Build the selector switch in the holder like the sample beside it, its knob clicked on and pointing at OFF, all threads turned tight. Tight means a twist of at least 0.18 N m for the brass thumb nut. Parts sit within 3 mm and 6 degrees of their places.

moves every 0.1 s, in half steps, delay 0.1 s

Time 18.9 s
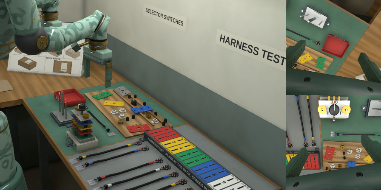C525 R463635560500600501429500570110e422580499 L408626615499600500428500570110e344579582

hold
E510495
E535481
E568464
E596449
E608442
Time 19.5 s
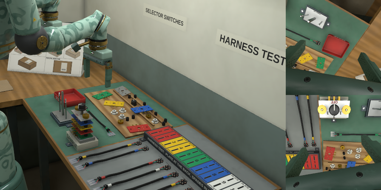C525 R463635560500600501429500570110e422580499 L408626615499600500428500570110e344579582

E599447
E570463
hold
hold
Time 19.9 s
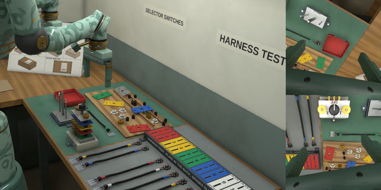C525 R463635560500600501429500570110e422580499 L408626615499600500428500570110e344579582

hold
hold
hold
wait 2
Re507500496
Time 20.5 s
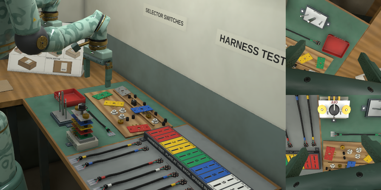C525 R464635560500600501429500570110e422580499 L408626615499600500428500570110e344579582

Re516500489
hold
hold
hold
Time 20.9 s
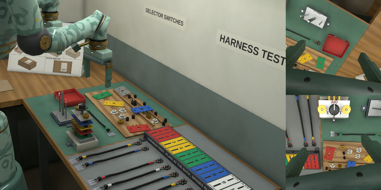C525 R464635560500600501429500570110e424580498 L408626615499600500428500570110e344579583

hold
B499496496
B498489487
B497479477
R504500493 B495470467
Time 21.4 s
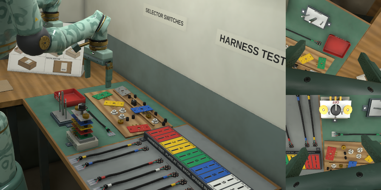C525 R466635556501600500431500572110e426580493 L411627613499600499430500571110e349579580

B494463460
B493459455
B492458453
B492458453
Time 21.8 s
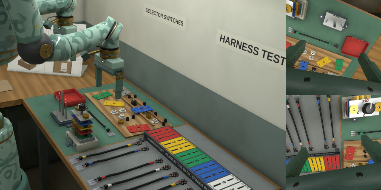C525 R479635530500600501440500580110e432580472 L432626593499600500439500579110e366579568

B493461456
B494466462
B496474470
B497482480
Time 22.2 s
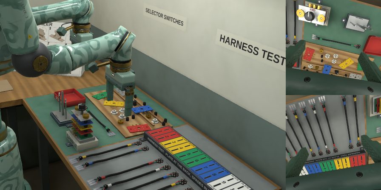C525 R488635503500600501450499587110e434580453 L449626571499600500449499586110e380579556

hold
hold
hold
hold
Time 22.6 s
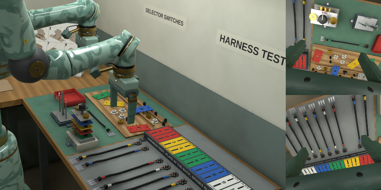C525 R489635498500600501452499588110e434580450 L452626567499600500451499587110e381579554

hold
L501498494
hold
hold
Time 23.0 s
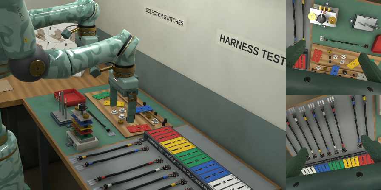C525 R489635498501600501452500588110e434580450 L452626567499600500451500587110e381579554

hold
hold
hold
Le498498515
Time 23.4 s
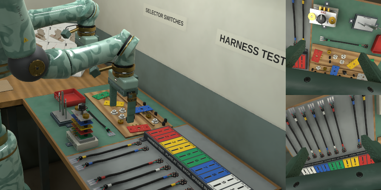C525 R489635499501600501452500588110e434580450 L451626567499600500451500587110e381579554

Le492492548
L500500500e492486574
Le494478584
L499500498e499472584
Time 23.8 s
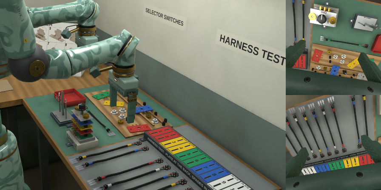C525 R489635499501600501452500588110e434580450 L452626567499600501451499587110e380576567

Le503464583
L498500497e507460578
Le511454573
L497500499498502501500e517452568
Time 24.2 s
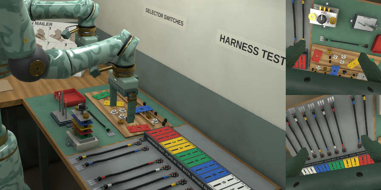C525 R489635499501600501452500588110e434580450 L452626567499600501451499587110e382568583

Le521448563
L497500499e524446556
Le527444549
L497500499e530444543
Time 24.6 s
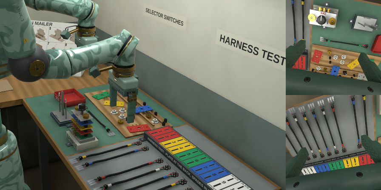C525 R489635499501600501452500588110e434580450 L451626567499600501451499587110e387557594

Le531442537
Re510500489 L498498501498500501500e527452528
Re530500469 Le516474514
Re550496452
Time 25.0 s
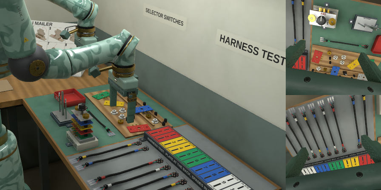C525 R489635499501600501452500588110e437580448 L451626567499600500451499587110e392548600

Re561488447
Re565482449
Re565478454
Re569472459
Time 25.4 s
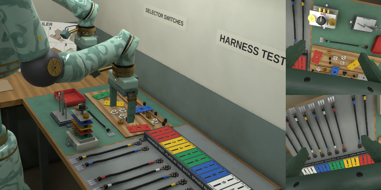C525 R489635499501600500452500588110e450577437 L451626567499600500451499587110e392548600

R500498500e570466465
Re569460470
Re566458477
Re563454484
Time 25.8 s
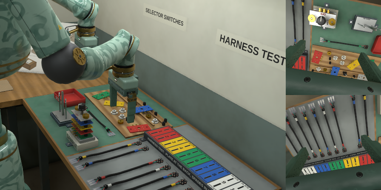C525 R489635499501600500452500588110e464569431 L451626567499600500451500587110e392548600

R502500499e562452489
R502498499e559450496
Re555450501
Re552448507
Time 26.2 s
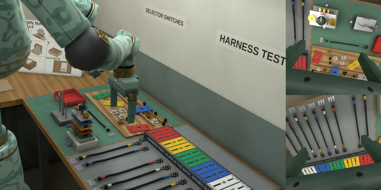C525 R489635499501600501452500587110e473561430 L451626567499600500451500587110e392548600

R501496497e547448510
R503482493500500500500e535456499 L497484502
R508464486 L494466506
R509448480 L492452510
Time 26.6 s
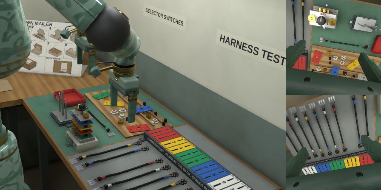C525 R490633498501600501452500588110e482551431 L451625567499600500451500587110e392548600

R512438478 L491446513
R513432475 L491440513
R514428474 L491434515
R515424471 L491430515
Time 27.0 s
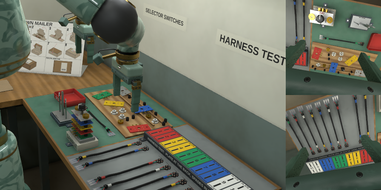C525 R492619493501600501452500587110e487542422 L450612570500600500451500587110e389540607

R517418470 L491426515
R517412468 L490422518
R517410468 L488418519
R517408468 L488416519
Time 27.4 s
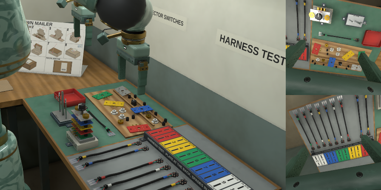C525 R496602486501600501451500587110e489532414 L448596574500600500451500587110e387531612

R519406467 L488416519
R521406466 L488416519
R520406464 L488416519
R518406465 L490416518
